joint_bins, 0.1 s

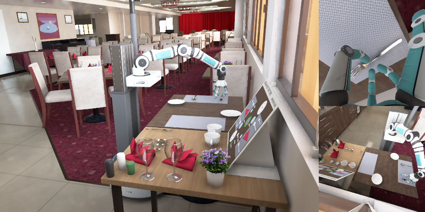R joints -30 71 50 0 58 31, 681 354 33, 0 0 -100, 100 -3 0, 27, tips 0 -22 132, 112 -36 129, 12 17 133, -13 18 133, -109 -35 133. Torso joints 674. Base. Camera 791 -1939 659, -28 91 -30, 96 28 -4

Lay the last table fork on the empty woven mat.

132 115 151 128 118 129 46 128 128 128 128 128 128 128 128 128 128 128 128 128 128 128 128 128 128 128
